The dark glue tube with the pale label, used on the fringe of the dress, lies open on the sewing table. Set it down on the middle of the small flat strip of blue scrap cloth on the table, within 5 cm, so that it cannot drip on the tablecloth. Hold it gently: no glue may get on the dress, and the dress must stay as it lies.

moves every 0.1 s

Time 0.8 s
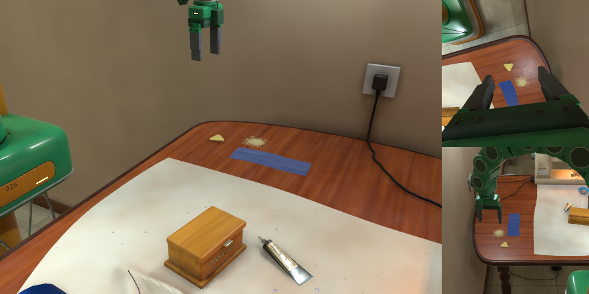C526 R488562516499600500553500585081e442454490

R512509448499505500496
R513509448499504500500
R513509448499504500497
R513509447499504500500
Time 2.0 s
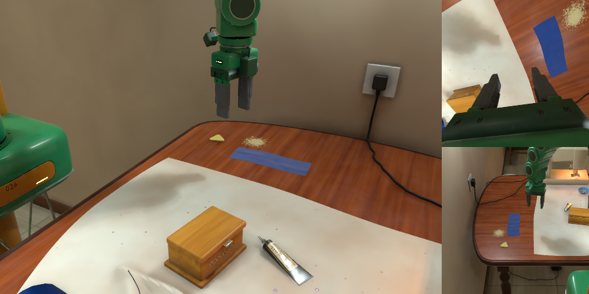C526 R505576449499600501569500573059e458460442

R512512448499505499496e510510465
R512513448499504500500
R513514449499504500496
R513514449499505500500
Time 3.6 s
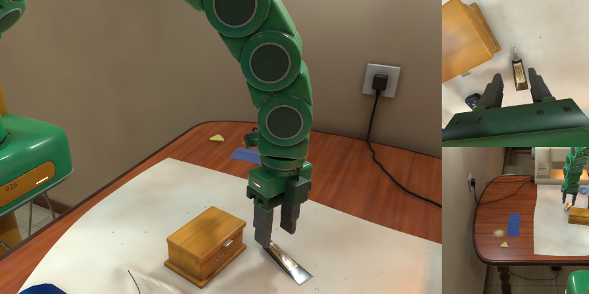C526 R521604385500600500580500560048e476487394

R501501500
hold
hold
R500501501500500500497
R499510504
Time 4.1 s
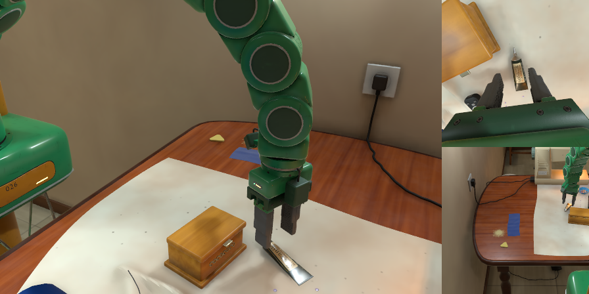C526 R521605385500600500580500560046e476488394

R498519508500501500500
R498522508500501500497
R498519506
R499514503500500499497
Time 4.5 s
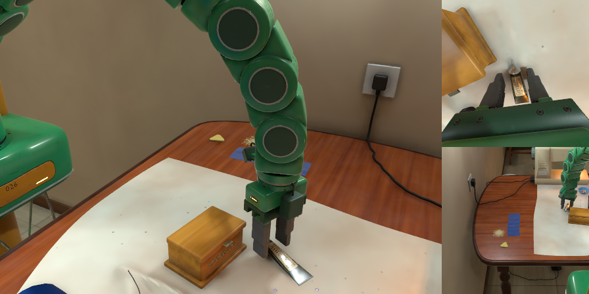C526 R520613388499600500581500559042e479493395

R500509501
R500504500
R500501500
R500501500500500500497
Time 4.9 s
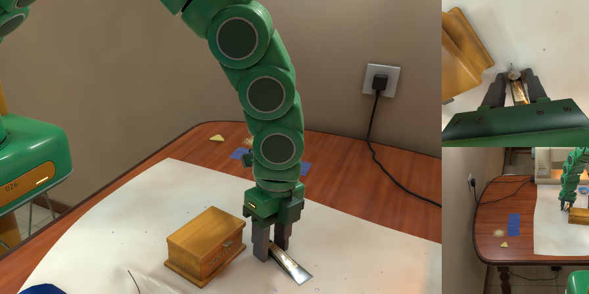C526 R520616388500600500581500559039e479495395

hold
R500501500500500500497
hold
R500501500500500500497
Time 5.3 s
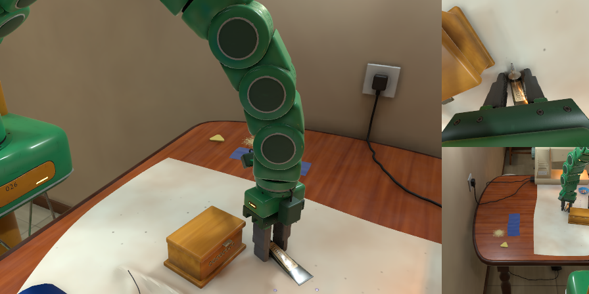C526 R520616388500600500581500559034e479495395

hold
R500501500500500500497
hold
R500501500500500500497
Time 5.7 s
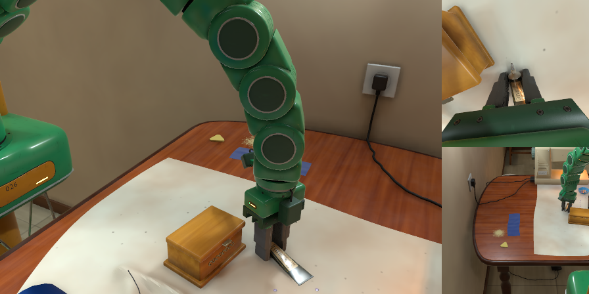C526 R520616388500600500581500559028e479495395

hold
R500501500500500500497
hold
hold
hold
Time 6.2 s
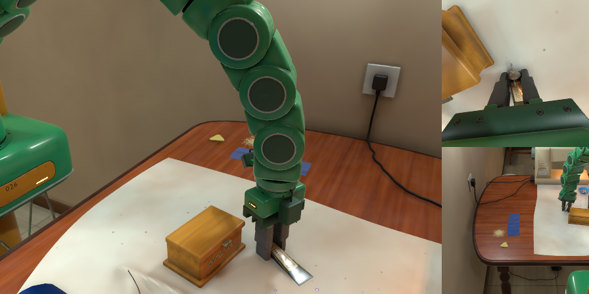C526 R520616388500600500581500559025e479495395

R500492500
R500481500500500500496
R500469501500500500509
R501462504
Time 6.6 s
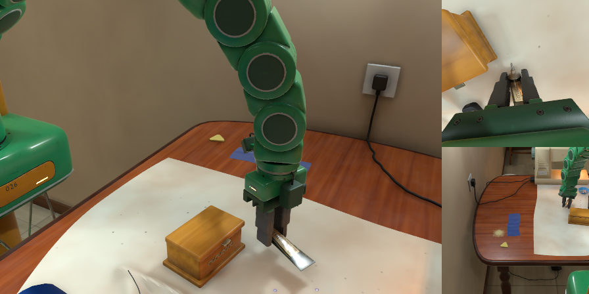C526 R520606389500600500581500559024e477489396

R501462518500498500500
R502469534500496500500
R504480546500494501500
R504490551500493501500
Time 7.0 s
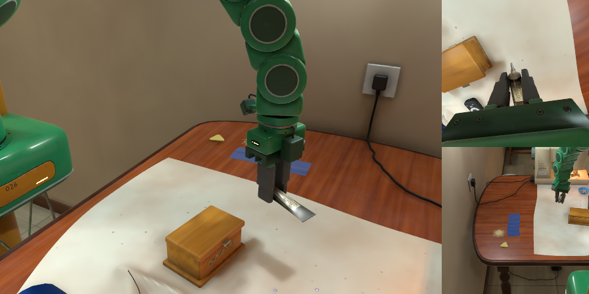C526 R521595404500600499576500564025e474479407

R504497553501493500500e504497534
R503502554501493500500e504500533
R503504555501493500500
R503505554501493500500
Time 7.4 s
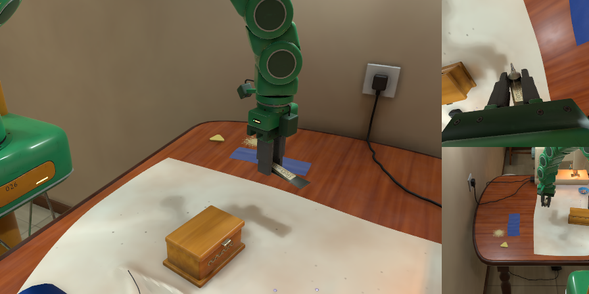C526 R522595427500600500569500572025e476478423

R503505553501493500500
R503505553500492500500
R502505554500492500500
R502505554501493500500
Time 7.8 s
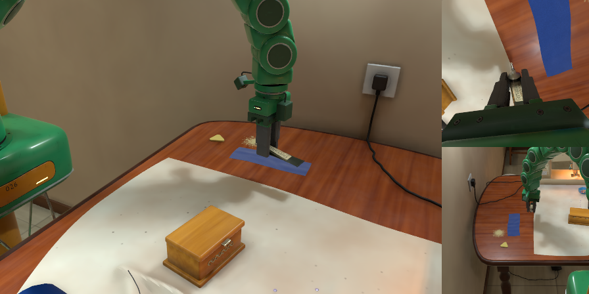C526 R523597450500600499561501580025e479480441

R503506553501493500500
R503508551501493500500
R503511545501494500500
R503514536501495499500
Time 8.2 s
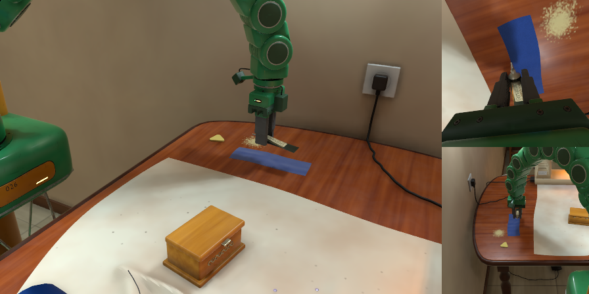C526 R525602471499600500553501585025e481484458

R502515525501497499500
R501514516500498500500
R501511508
R500507503
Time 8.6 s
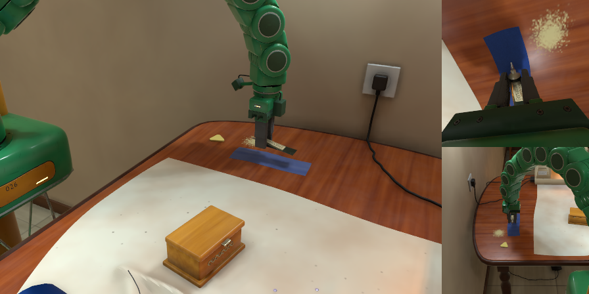C526 R525607477500600500551500586025e483489465

R500503500
hold
hold
hold
R499508499
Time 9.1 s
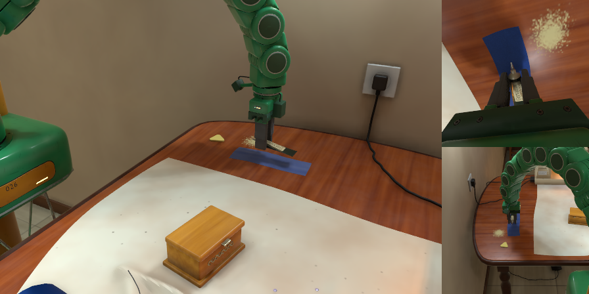C526 R525608477500600500551500586025e483489465

R498515498
R498516497
R499514498
R500510499
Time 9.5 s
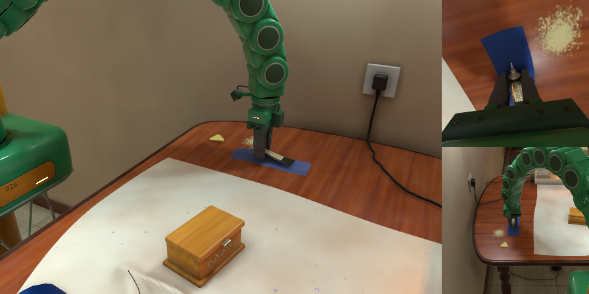C526 R524614476499600500551500586025e485494465

R500506500
hold
R500501500
R501501500
hold
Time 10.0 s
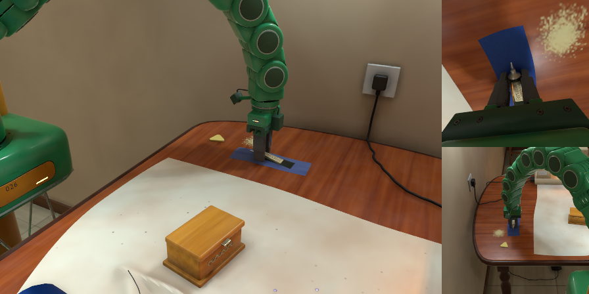C526 R524616476500600500551500586025e485495465

R500501500500500499513
hold
hold
hold
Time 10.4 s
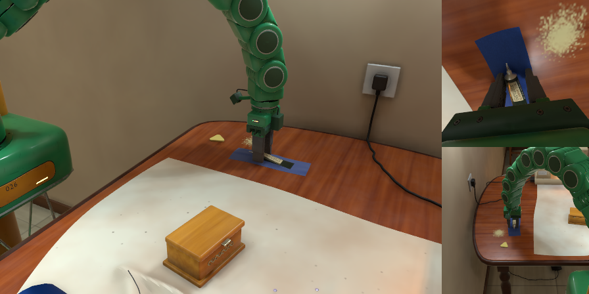C526 R524616476500600500551500586038e485495465

R500500500500500500514
R500492500
R500481500500500500524
R497468499
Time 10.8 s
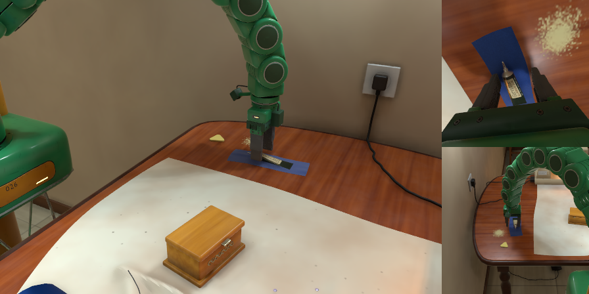C526 R524612476500600500551500586066e483492465

R494459498500500500529
R489459497
R485466496e482472490
R486475497
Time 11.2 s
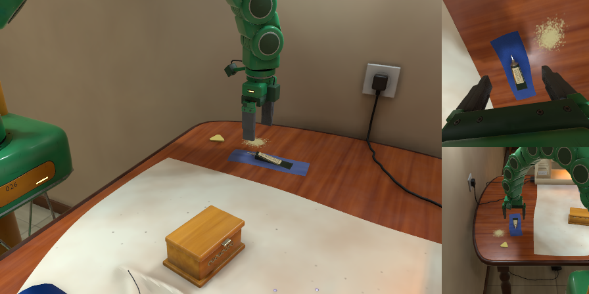C526 R520596475501600500551499586094e475479462

R489483498
R493492498
hold
R500500500
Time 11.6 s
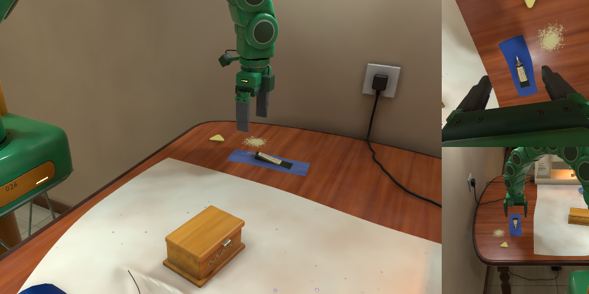C526 R517591474501600500550500586094e472474460

hold
hold
hold
hold
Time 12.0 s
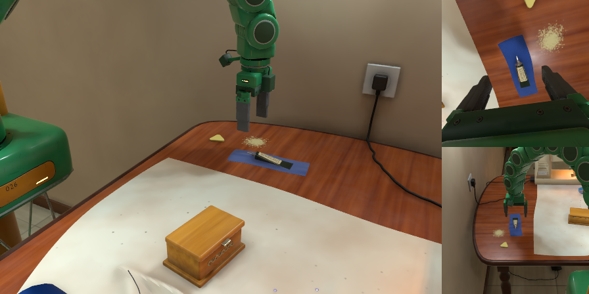C526 R517591474500600500550500586094e473475461

hold
hold
hold
hold
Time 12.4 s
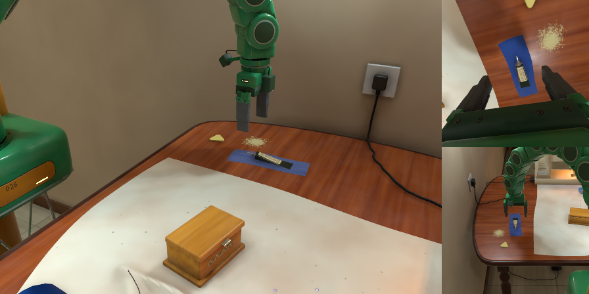C526 R517591474500600500550500586094e473475461

done
